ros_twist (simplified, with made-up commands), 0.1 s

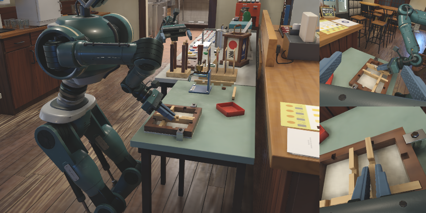R 380 -7 48, 79 9 -61, 1 -99 -14, 11. L 334 275 309, 39 -90 -21, -92 -38 -8, 110. Base. Camera 654 -1129 552, -26 89 -37, 96 28 0

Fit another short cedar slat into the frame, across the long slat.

right_twist: {linear: {x: -0.001, y: -0.021, z: -0.009}, angular: {x: -0.01, y: 0.00, z: -0.10}}
right_gripper: {position: 0.000}
left_twist: {linear: {x: 0.000, y: 0.000, z: 0.000}, angular: {x: 0.00, y: 0.00, z: 0.00}}
left_gripper: {position: 0.110}
cmd_vel: {linear: {x: 0.000, y: 0.000}, angular: {z: 0.00}}
